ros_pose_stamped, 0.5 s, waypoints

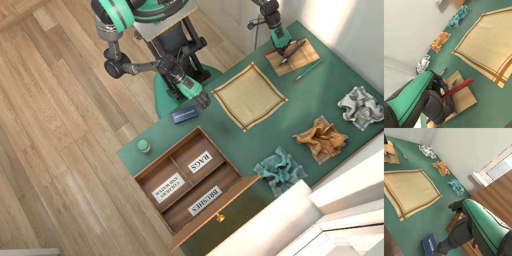R 393 -116 966, 1 0 -100, 94 35 1, 96, tips 15 -12 123, 21 106 124, 4 106 125, -13 107 122, -28 104 102. L 404 343 863, 3 14 -99, -98 21 0, 2, tips 18 -34 106, 18 -57 108, 6 -45 64, -10 -42 58, -22 -42 52. Base. Camera 946 -360 2203, -34 11 -93, 59 80 -12
right_pose: {position: {x: 0.3928, y: -0.1158, z: 0.9657}, orientation: {x: 0.572, y: 0.820, z: 0.003, w: 0.006}}
right_gripper: {position: 0.0960}
right_thumb: {thumb_x: 0.0150, thumb_y: -0.0121, thumb_z: 0.1230}
right_index: {index_x: 0.0211, index_y: 0.1057, index_z: 0.1242}
right_middle: {middle_x: 0.0040, middle_y: 0.1064, middle_z: 0.1253}
right_ring: {ring_x: -0.0125, ring_y: 0.1068, ring_z: 0.1216}
right_little: {little_x: -0.0281, little_y: 0.1044, little_z: 0.1022}
left_pose: {position: {x: 0.4037, y: 0.3432, z: 0.8629}, orientation: {x: -0.628, y: 0.775, z: 0.044, w: 0.054}}
left_gripper: {position: 0.0015}
left_thumb: {thumb_x: 0.0176, thumb_y: -0.0344, thumb_z: 0.1059}
left_index: {index_x: 0.0184, index_y: -0.0571, index_z: 0.1082}
left_middle: {middle_x: 0.0065, middle_y: -0.0447, middle_z: 0.0641}
left_ring: {ring_x: -0.0097, ring_y: -0.0417, ring_z: 0.0576}
left_little: {little_x: -0.0217, little_y: -0.0415, little_z: 0.0521}
base: {forward: 0.0000, left: 0.0000, turn_left: 0.000}

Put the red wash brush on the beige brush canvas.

right_pose: {position: {x: 0.3928, y: -0.1164, z: 0.9658}, orientation: {x: 0.572, y: 0.820, z: 0.003, w: 0.006}}
right_thumb: {thumb_x: 0.0149, thumb_y: -0.0120, thumb_z: 0.1231}
right_index: {index_x: 0.0211, index_y: 0.1056, index_z: 0.1242}
right_middle: {middle_x: 0.0039, middle_y: 0.1063, middle_z: 0.1253}
right_ring: {ring_x: -0.0126, ring_y: 0.1067, ring_z: 0.1216}
right_little: {little_x: -0.0281, little_y: 0.1043, little_z: 0.1022}
left_pose: {position: {x: 0.4484, y: 0.1433, z: 0.8620}, orientation: {x: -0.703, y: 0.711, z: 0.016, w: 0.017}}
left_gripper: {position: 0.0000}
left_thumb: {thumb_x: 0.0182, thumb_y: -0.0377, thumb_z: 0.1043}
left_index: {index_x: 0.0194, index_y: -0.0537, index_z: 0.1067}
left_middle: {middle_x: 0.0065, middle_y: -0.0448, middle_z: 0.0642}
left_ring: {ring_x: -0.0098, ring_y: -0.0412, ring_z: 0.0583}
left_little: {little_x: -0.0215, little_y: -0.0416, little_z: 0.0520}
